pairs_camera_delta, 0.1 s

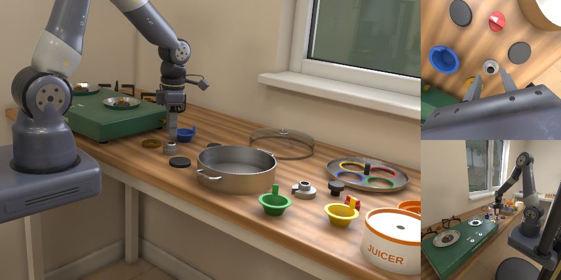R -110 -29 1379, -6 94 33, 22 33 -92, 43. Base. Camera 1350, 5 -94 -33

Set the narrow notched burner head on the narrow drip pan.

position x=+0 y=+2 z=+1 | base forward=+0 left=+0 turn_left=+0.0
